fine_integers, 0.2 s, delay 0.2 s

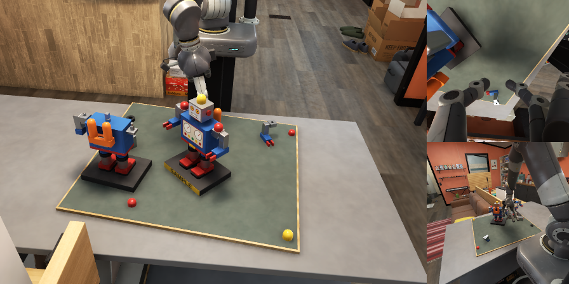R 514 -3 183, -4 24 -97, -99 -17 0, 32, tips 0 -29 176, 30 123 158, 0 27 178, -30 124 157. Base. Camera 1499 43 752, -80 -1 -60, -4 100 5
51407,-317,18309,-22695,19182,2857,3235,0,-2887,17579,3034,12318,15843,0,2678,17847,-3034,12427,15671,0,0,0

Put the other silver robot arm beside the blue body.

49661,10350,14592,-23371,17693,3653,3311,0,-2936,17570,3034,12480,15687,0,2728,17840,-3034,12432,15664,1,0,0
